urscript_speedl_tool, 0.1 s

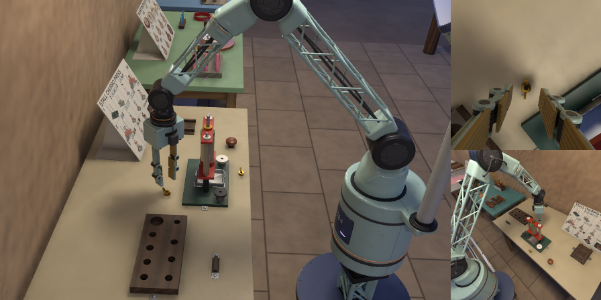R -179 1098 1396, 0 100 0, 71 0 70, 47. Base. Camera 1185, 2 57 82, 100 -4 0

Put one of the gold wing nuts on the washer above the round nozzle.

speedl(in_tool([-0.008, 0.003, 0.049, 0.00, 0.00, 0.00]), a=5)
rq_move(187)
set_base([0.000, 0.000, 0.00])
